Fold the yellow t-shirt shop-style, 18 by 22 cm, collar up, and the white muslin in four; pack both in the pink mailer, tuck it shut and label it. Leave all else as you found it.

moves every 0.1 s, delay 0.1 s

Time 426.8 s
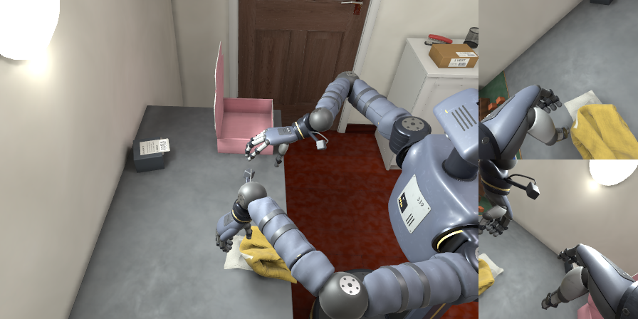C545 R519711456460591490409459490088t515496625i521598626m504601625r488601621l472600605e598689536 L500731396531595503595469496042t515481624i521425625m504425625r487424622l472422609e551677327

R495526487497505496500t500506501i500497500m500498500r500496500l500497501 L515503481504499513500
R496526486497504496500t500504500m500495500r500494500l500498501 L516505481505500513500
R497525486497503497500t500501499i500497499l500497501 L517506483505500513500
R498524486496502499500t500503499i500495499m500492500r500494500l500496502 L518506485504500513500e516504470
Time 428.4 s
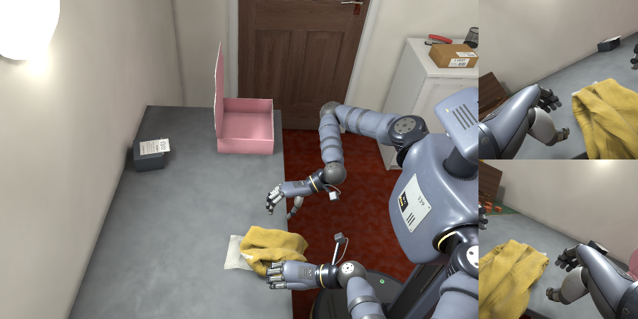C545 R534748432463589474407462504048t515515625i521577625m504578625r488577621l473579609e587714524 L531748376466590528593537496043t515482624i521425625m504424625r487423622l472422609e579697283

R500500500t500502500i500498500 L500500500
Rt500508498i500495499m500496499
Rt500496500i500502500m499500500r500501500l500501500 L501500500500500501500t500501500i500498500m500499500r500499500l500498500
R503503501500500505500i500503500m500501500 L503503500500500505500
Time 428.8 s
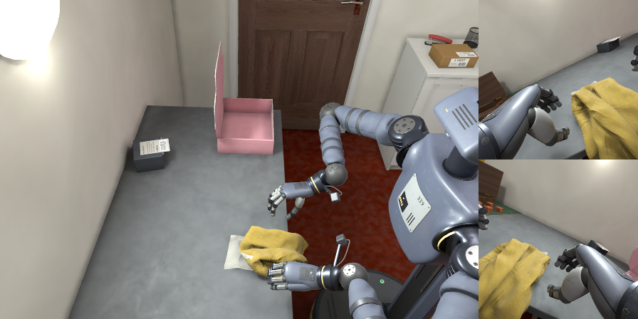C545 R535748431462589474407462504038t515522624i521573625m504576625r488577621l473579609e587715524 L531748376465589529593537496043t515482624i521425625m504424625r487423622l472422609e580698282

R506507502500500509500t500493500i500505500m500503500r500502500l500502500e509507502 L506506499501500508500t500502500i500498500m500498500r500498500l500498500
R508509501500499511500e511509502 L508507499501500509500t500502501
R508509501500499512500t500497500i500503500m500502500r500502500l500502500e512511501 L508508499501500510500t500503501i500498501m500498500r500498500l500498500
R509510501500500512500 L508508500501500510500i500498500
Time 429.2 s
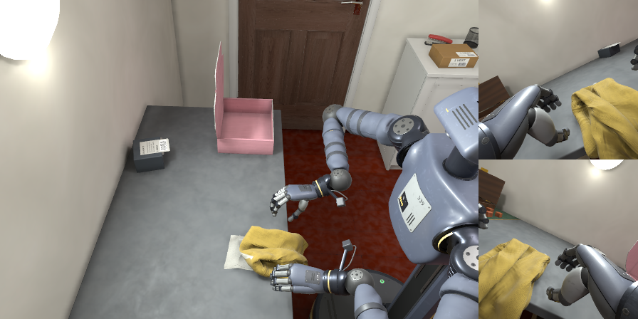C545 R537751432451583473413450504048t515515624i521578625m504579625r488579621l473581609e591718524 L533750376455584530588548496048t515485624i521422625m504422625r487421622l472419609e582703282

R509511500500500511500t500498500i500502500m500502500r500502500l500502500 L509509500502501510500t500502500i500498500m500498500r500498500l500498500
R510511499500499511500 L510509500502501510500
R511510499499499510500t500498500i500502500m500502500r500502500l500502500 L510510499501500509500t500502500i500498500m500498500r500498500l500498500
R512510499499499509500 L510510500501501509500
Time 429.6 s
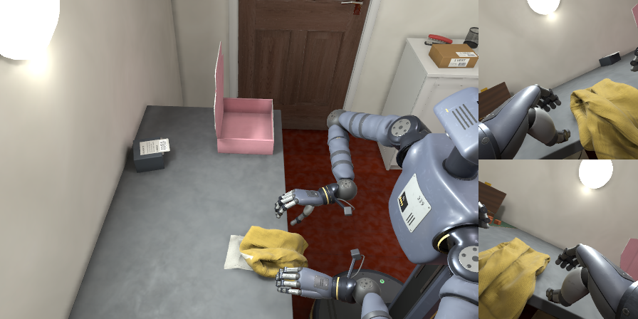C545 R540755432438574473423436503052t515513624i521580625m504581625r488581621l473583609e596724524 L537754376443576532579561497052t515487625i521420625m504420625r487420622l472417609e586710282

R513511499499499508500t500497500i500502500m500502500r500502500l500502500 L511510501502501509500t500502500i500498500m500498500r500497500l500498500
R516511498499499508500t500498500 L513511501502501508500r500498500e503512503
R518511496499498508500t500497500i500502500m500503500r500503500l500502500 L514511502502502507500t500502500i500497500m500497500r500498500l501498500
R520510495499498507500m500502500r500502500 L515511503502502507500i500498500m500498500
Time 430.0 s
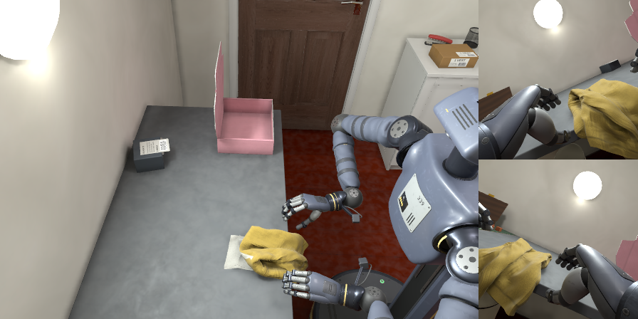C545 R547760431430565471432427503057t515511624i521582625m504583625r488583621l473585609e601728524 L542758376435567535571571497056t515489625i521418625m504418625r487417622l472415609e588716283

R521511494499498506500i500502500m500502500r500502500l500502500e506510495 L516512503502502507500t500502500i500498500m500498500r500498500l500498500
R519510493498498505500e504510494 L516512504502502507500l500499500
R517510493499498505500t500499500e504511494 L515511506502502506500t500502500i500498500m500499500r500498500l500499500
R512510493499499504500i500501500 L512511507502502505500i500499500m500499500
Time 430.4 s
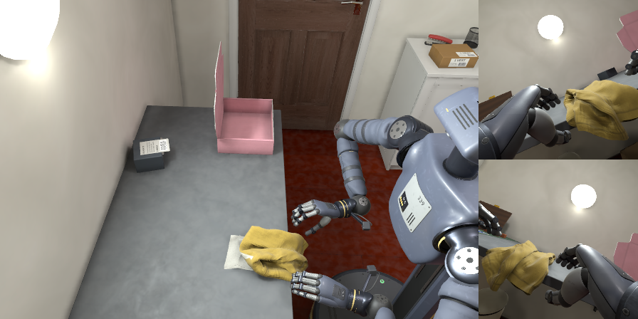C545 R555764428425557467438421503060t515509624i521584625m504585625r488585621l472588609e604733522 L549763378429559539563578497060t515491625i521416625m504416625r487415622l472413609e590722285

R508510492499499503500 L508511508501501504500
R503510489500499502500 L505510510500500503500
R500510486 L503509512500500502500
R498509484500500501500 L501509514
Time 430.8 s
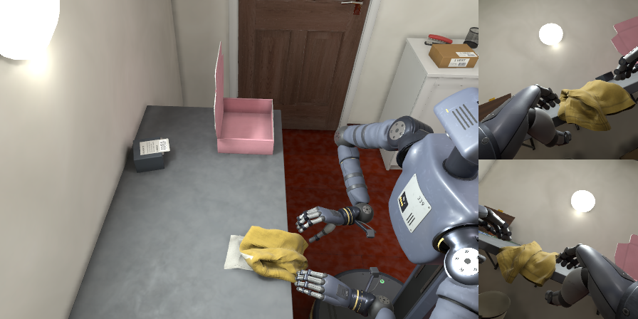C545 R558768424423554466442419503061t515509624i521585625m504585625r488585621l472588609e605738518 L552767382426554540558581497062t515492625i521415625m504415625r487414622l473412609e590729289

R498507483 L500509515500500501500
R497504487 L499506513
R494502493 L497503508e494503509
R490500497 L493501505
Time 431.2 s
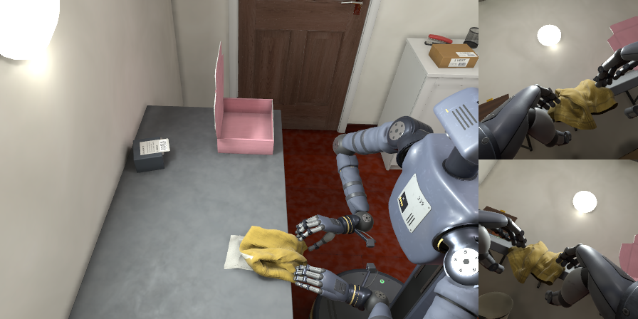C545 R557771418423553466443418503061t515509624i521585625m504585625r488585621l472588609e603744512 L551771388425553540557582498062t515492625i521415625m504415625r487414622l473412609e588734295

R485498498 L490500504
R482497499e489496499 L487499503
R483497501 L486498502
R489498501 L491498501
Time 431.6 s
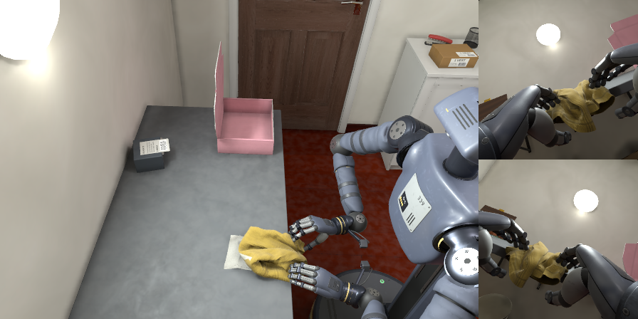C545 R550770417423553466443418503061t515509624i521585625m504585625r488585621l472588609e600743511 L547771390425553540557582497062t515492625i521415625m504415625r487414622l473412609e586734297

L497499500
hold
hold
hold
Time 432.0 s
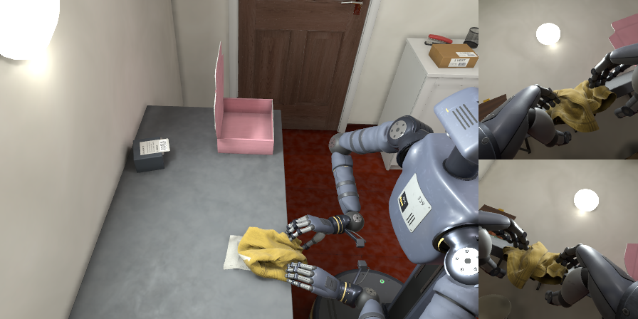C545 R548770417423553466443418503061t515509624i521585625m504585625r488585621l472588609e599742511 L545770390425553540557582497062t515492625i521415625m504415625r487414622l473412609e585733297

hold
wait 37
R498500503499498500500t500498500i500502500m500502500r500502500l500502500 Lt500502500i500498500m500497500r500498500l500498500
R496499506498496500500l500501500 L500501500501501501500t500505500i500495500m500495500r500496500l500496499
R495497506497496500500m500502500r500502500l500501500 L500501501r500496500
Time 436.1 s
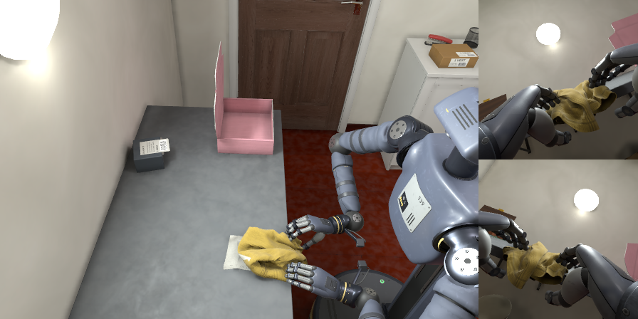C545 R548770418423553464443418503062t515508624i521585625m504585625r488586621l472589609e599741512 L545770390425553540557582497062t515492625i521415625m504414625r487414622l472412609e585733297

R496495504497497500500t500500501i500499500m500500501r500500501l500499500 L501501501501501501500t500504500i500496500m500496500r500496500l500497499
R497493502498498501500t500501500i500499500r500499500 L501501501501502501500t500503500i500497500r500497500l500498499
R497493501499498501500r500496500l500497500 L500501502501502501500t500504500i500496500m500496500r500496500l500497499
R498495501t500506499i500497500m500499499r500494500l500495500 L500500502501501501500l500497499
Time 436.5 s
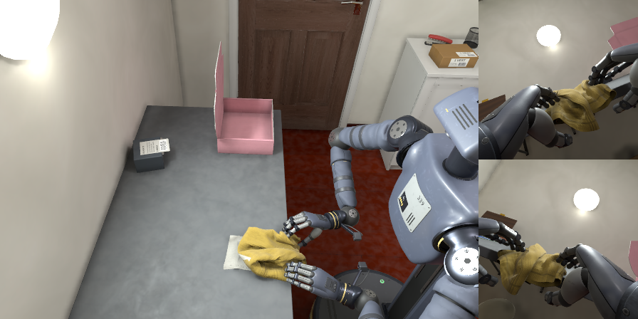C545 R546768419425551459443418503064t515507625i521586625m504586626r488587622l472588609e599738515 L545771390426551543556583497073t515497625i521409625m504409625r487409622l472408608e585733297

R499497501499499500500t500502500i500498500m500497499r500498500l500499500 L500500503501501501500t500504500i500497500m500496500r500496500l500495498
R500498500t500505500i500496500r500495500l500495500 L501500503501502501500i500498500l500497499
R500498500500499499500t501510500i500493500m500496500r500495500l500495500 L501500504501502500500t501503500i500497500m500497500r500497500l500497499
R501498500t501514499i500492500m500495500 L501500506501502500500
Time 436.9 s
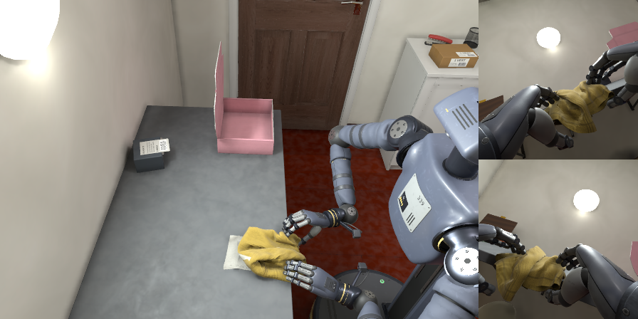C545 R546766420425551457443418503058t515511624i521583625m504584625r488582622l472585609e598737516 L545771392426549545554584498082t514502625i521405625m504405625r487404622l473404606e585733297

Rt501513499i500492500m500495500r500496500l500497500 L501500510501502500500t500502500i500497500m500498500r501497500l500498499
R501500500499500499500t500506499m500495500r500495500l500495500 L501500516502502500500e493505512
Ri500497500m500496500r500495500l500495500 L501500519502502500500i500499500r500499500
Rt499497500i500501500m500498500r500498500l500498500 L501499514i500501500
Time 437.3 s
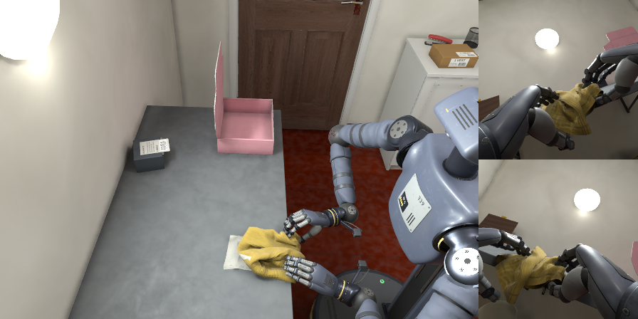C545 R546765420426551456442419503036t516525623i521574625m504578625r488576622l473578609e598736517 L546771396427548548554584498087t515504625i521402625m503403625r488401622l473403606e583735300

R501499500t499493501i500503500m500501500r500503500l500503500 L501498506t500497500i500503500m501502500r500503500l500501500
Rt499491501i500505500r500505500l500505500 L501496502500501499500t500494501i500503501r500506500l500504502
R501500500500500499500t500495501i500502500m500500501r500503500l500503500 L501495500t500487501i500507501m500504500r500506500
Rm500499500 L501494500500500499500t501481501i500510501m500506500r500505500
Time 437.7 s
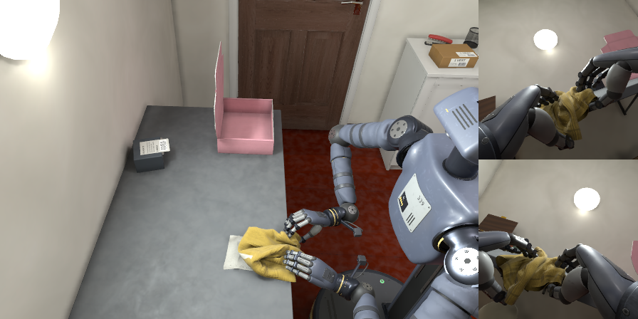C545 R546765420426552456441419503042t515519624i521576625m504577625r488576622l473578609e599736517 L546770400428548550555584498083t515502625i521404626m504404625r487404622l473406607e582736303

R501500500t500501500m500501500r500498500l500497500 L502493500500500498500l499501500
Rt500507499i500497500m500499499r500495500l500494500 L502494500500500498500t501488499i500507500m500506500r500504500l500503501
R501500500500500499500t501513498i500494499m500497499r500495500 L502496500t500492498i500507499m500506499r500505500l500505501
R501500500t501518497i500491499m500495499 L502498500500500499500t500491498i500509499m500509500r500508500l500507501
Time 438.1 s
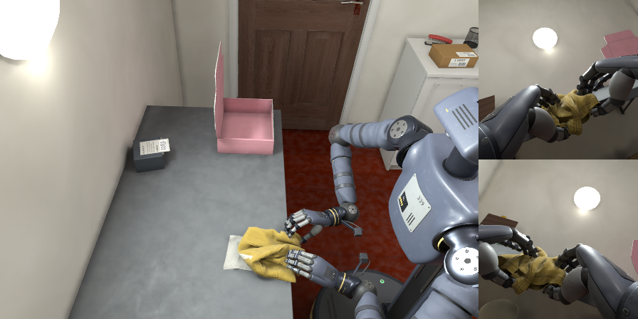C545 R547765420427552456441420503043t515519624i521576625m504577625r488575622l472576609e599736517 L547767400430550550557582497056t516483626i521414627m504410625r488409622l472408608e582735301

R501500500t501516497i500492499m500495500r500497500l500498500 L501499500t500493498i500508499m500509500r500510500l499507501
Rt501511497i500493499m500495499r500496500l500497500 L501499500500500499500t500500499i500503499m500505500r500506500
R502501500500500499500t500504499m500495500r500495500l500495500 L502499500500500499500t499508500i500498500m500501500r500502500l500502500
Rt499498501i500498500r500495500l500495500 L502499500500500499500t499512501i500495500m500499500r500498500l501500500
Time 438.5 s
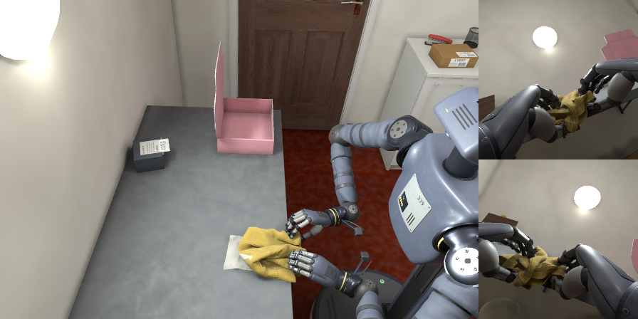C545 R547765420427553456440420503016t516538621i521566624m504571624r488570622l472572609e599736517 L548767400430551550558581497038t516475623i521424625m504420625r488420622l472416610e582735301

Rt499495502i500501501 L502499500500500499500t499507501i500499500m500501500r500501500l501502500
R501500500t499495502r500497500l500497500 L501499500500500499500
R501500500500500499500t500496502 L501499499500500499500t500498500i500504500m500504500r500504500l500503500
R501500500t500496501r500499500l500499500 L501499499500500499500t500495499i500502500m500501500r500505500l500505500
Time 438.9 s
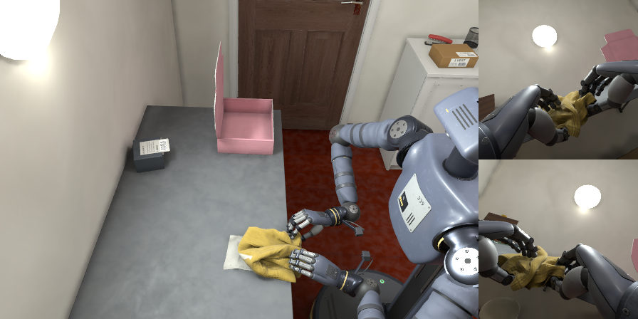C545 R548766420428554456439421503017t516535622i521566625m504568624r488565622l472567609e599736517 L548766400431552550559581497050t515485624i521421625m504420625r488420622l473418610e582735301

R501500500t500494502i500500501m500498501r500502500l500502500 L502500500500500499500t501487499i500505500m500502500r500505500l500505500
Rt500501500m500500501r500499500l500499500 L502500500500500499500t501481497i500508499m500504499r500504500l500504500
R502501500t500507498i500497499m500499500 L502499500500500499500t501483497i500509499m500505499r500503500l500503500
R502501499500500499500t501515496i500492498m500497499r500497500l500497500 L502499500500500499500t501487497i500509499m500506500r500505500l500505500
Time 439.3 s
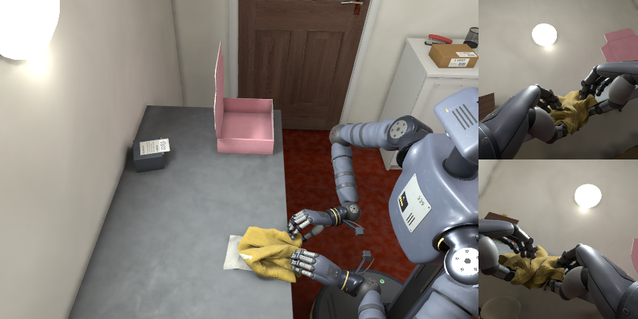C545 R548766420428554456439421503022t515530624i521566626m504567625r488565622l472567609e599736517 L549766400432553550560580497033t516473623i521427625m504423625r488425622l473424609e583735300

Rt501514496i500492498m500496499 Lt501492498i500507499m500506500r500506500l500506500
Rt501511497 L501500500500500499500t500494499i500506499m500506500r500506500l500506500
R501500500t501507498i500496499m500497499r500498500l500498500 L502501500t500495499i500505499m500505499r500505500l500505500
R501501500500500499500i500495499m500497499r500497500l500498500 L502501500499500499500t500496499i500504499m500505499r500505500l500504500
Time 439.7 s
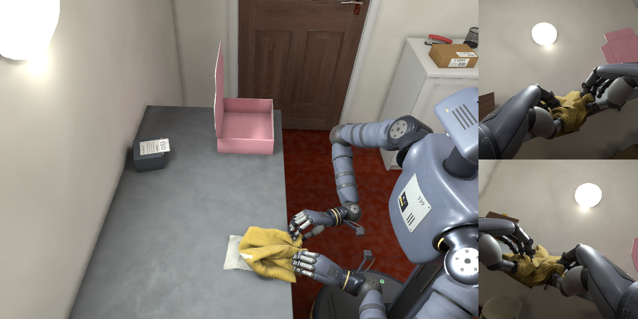C545 R548766419429555456438422503003t516544620i521560624m504564624r488562622l472564609e600736517 L550766400433554550562579497011t517460620i521436624m504431624r488432622l473430610e583735300

R501501500t500506498l500498500 Li500503500l500504500
R501500500m500498500r500498500l500498500 L501500500t500497499i500503500m500503500r500503500e497498501
R501500500t500507497i499494498m500498500r500498500l500498500 L502501500t500496499i500504500m500502500r500503500l500502500
R501501500 L502501500500500499500m500502500l500502500
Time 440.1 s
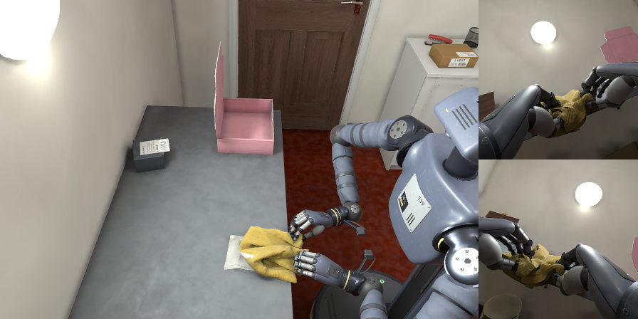C545 R549766419429555456437422503001t516545621i521559624m504562624r488560622l472562609e600736517 L550766400433555550562578497005t517457620i521440624m504436624r488436622l472435610e583734300

R501501500m500498499l500499500 Lt500495499i500504499m500503500r500502500l500502500
R501501500500500499500 L501501500i500505499r500502500l500502500
R501501500 L502501500t500494499m500503500r500502500l500502500
R501501500m500498500 L502501500500500499500t500494498i500506498r500503499l500502500
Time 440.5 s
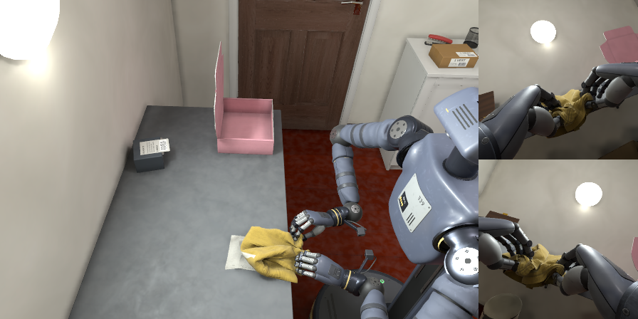C545 R549767419430556456437423503000t516545621i521559624m504561624r488558622l472560609e600736517 L551767400434556550563578497002t516456620i521440624m504438624r488439622l472437610e583734301

L501501500t500493498i499507498m500503500l500502500
R501501500t501507498i500493498 L501501500r500503500l500502500
R501501500500500499500r500499500l500499500 L501502500m500503499
R501501500t501508497 L501502500t501492497i500508498m500503499r500502500l500502500
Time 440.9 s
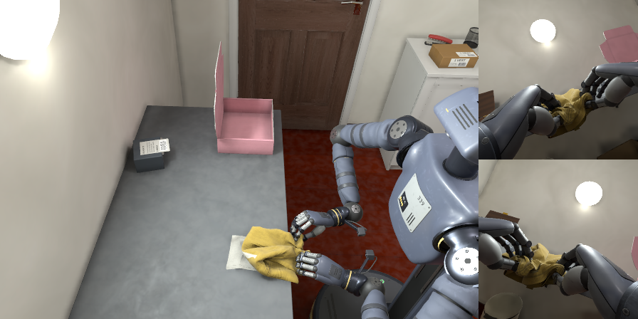C545 R550767419430556456437423503000t516545621i521559624m504560624r488558622l472560609e600737517 L552767400434557550564577497001t516456621i521440625m504440624r487442622l472440610e583735300

Ri500492498m500498500r500498500 L501501499
Rt501508497l500499500 L501501499i500509497m500503499
Rm500498499 Lt501491497m500503499r500502500l500501500
Rt501509496i499492497m500497499l500499500
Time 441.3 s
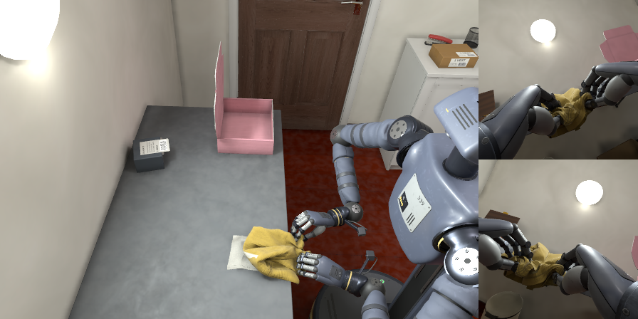C545 R550767419430557456436423503000t516545621i521559625m504559624r488556622l472559609e600737517 L552768400434557550564577497001t516456621i521440625m504441624r487443622l472442610e583735300

Rt501510496r500499500l500499500 Lm500503499
Ll500501500
Lt501491496m500504499
Ri500491497 Li499510497
hold
Lt501490496
Lr500501500
hold
Ll500501500
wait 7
R499496500500500501500e496498500 L498496499
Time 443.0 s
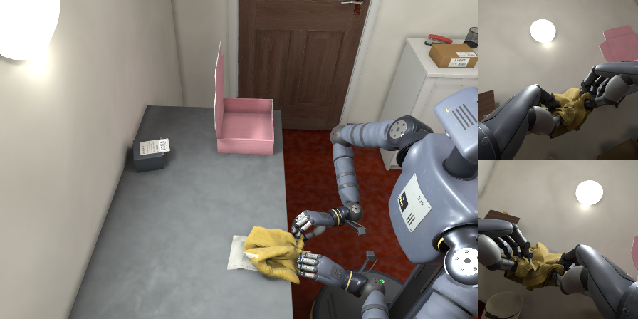C545 R550767419430557456436423503000t516545621i521559625m504559624r488555622l472558609e600737517 L552768400434557550564577497000t516456622i521440625m504442625r487445622l472444610e583735300

R497492500500500502500 L496491497500499501500
R496490500501501502500 L495489496500499502500
R496490501501501502500 L494489496500499502500
R495489501 L494490496500500502500
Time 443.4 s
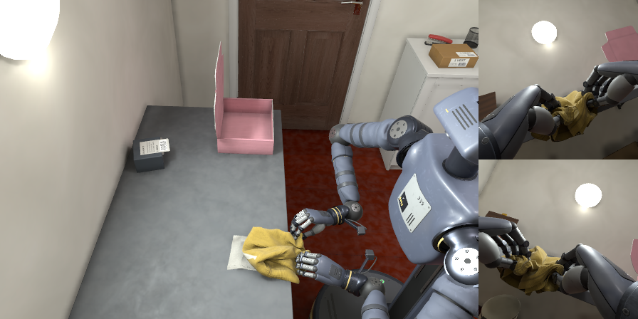C545 R549764419429555457438422503000t516545621i521559625m504558624r488555622l472558609e599736517 L550764399433555549562578497000t516456622i521440625m504442625r487445622l472444610e583734299

R495489501500500501500 L494490496500500502500
R494489500501501501500 L493489495499499501500e496491496
R494488500501501501500l500499500 L492489495499499501500
R494488500500501501500 L492489495
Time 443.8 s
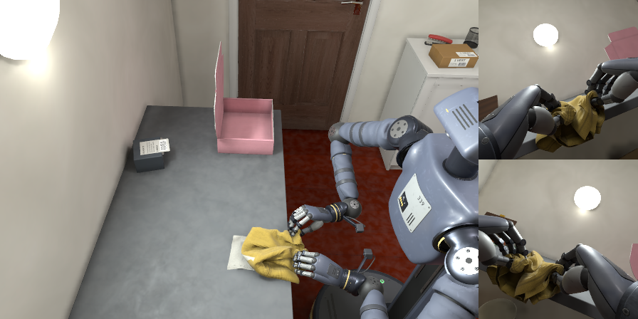C545 R546759420427554458439421503000t516545621i521559625m504558624r488555622l472558609e598734518 L547760396431554548561579497000t516456622i521440625m504442625r487445622l472444610e582731297

R494489501 L492488495500499501500
R493488501501501501500 L492488494
R492488501501501500500 L492489494499499500500
R492489501501501499500e493493501 L491489493499499499500
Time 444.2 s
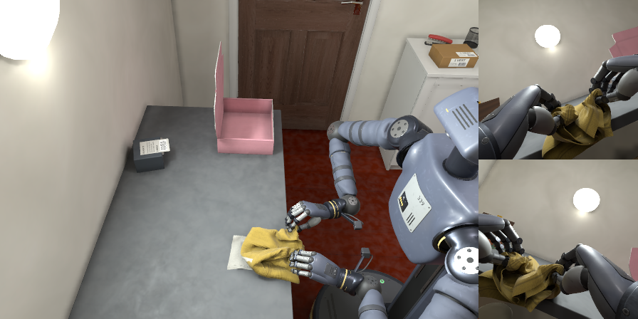C545 R543754420426554460440420503000t516545621i521559625m504558624r488555622l472557609e597733518 L544755394430554547560580497000t516456622i521440625m504442625r487445622l472444610e582727294

R491489502501501499500e492492501 L491489493499499499500
R491488502500501498500 L491489493499499498500
R491488502500501497500 L490489493499499498500
R490488503501501497500 L490489492499499498500
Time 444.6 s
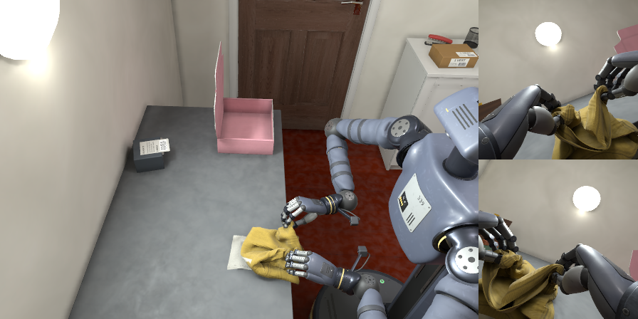C545 R539749421427556461438422503000t516545621i521559625m504558624r488555622l472557609e594730519 L540750391431556545562579497000t516456622i521440625m504442625r487445622l472444610e582722291

R490489503501501497500 L490489492499499497500e498485493
R490489502501501497500 L489489492499499497500
R490489502501502497500 L489489492499498497500
R489489503501502497500 L489489493499498497500
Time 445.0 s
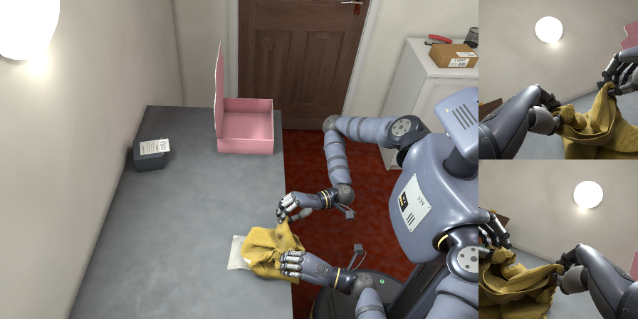C545 R535744422429560463434425503000t516545621i521559625m504558624r488555622l472557609e592727520 L535745387432560543565576497000t516456622i521440625m504442625r487445622l472444610e581716288

R489489502501501496500 L489490493499499497500
R489489502501501496500 L489490493499499497500
R489490502501501497500 L489490494498499497500
R489491502501501497500 L488490494498499496500
